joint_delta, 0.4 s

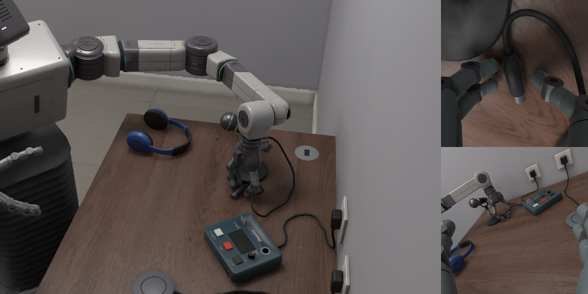R joints 37 48 -10 132 -87 40 -93, 542 -66 238, 45 89 -7, 80 -44 -40, 126, tips 0 -75 146, 12 74 147, -12 74 147. L joints 99 72 -74 80 -88 90 6, 641 462 20, 0 -12 -99, 100 -4 0, 35, tips 0 27 145, 12 -25 147, -12 -25 146. Torso joints 69. Camera 1549 -310 1088, -63 48 -61, 59 81 3

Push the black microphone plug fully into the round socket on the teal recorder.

L500500500500500500500491t500496500i500506500m500504500
